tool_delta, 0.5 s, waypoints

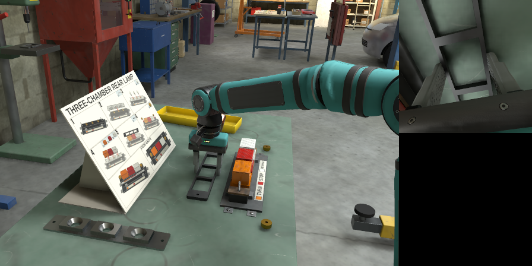R 39 532 968, 1 100 0, -97 1 22, 57. Camera 546, 1 39 92, 100 -3 0

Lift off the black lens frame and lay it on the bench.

R499500496499500500521
